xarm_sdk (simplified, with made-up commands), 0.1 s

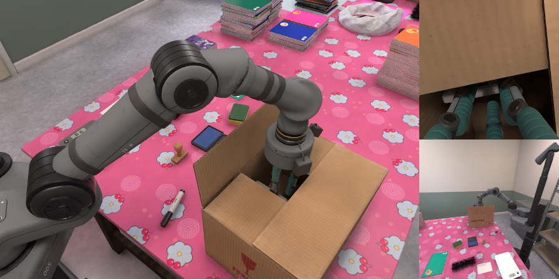R 611 268 171, 1 1 -100, 100 -8 1, 31. Base. Camera 515 -229 848, -11 69 -71, 99 12 -3
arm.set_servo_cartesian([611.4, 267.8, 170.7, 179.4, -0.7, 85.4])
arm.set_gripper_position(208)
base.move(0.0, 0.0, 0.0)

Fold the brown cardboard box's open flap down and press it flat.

arm.set_servo_cartesian([610.8, 268.7, 217.7, 179.5, -0.7, 85.3])
arm.set_gripper_position(48)
base.move(-0.1, 0.1, 0.0)
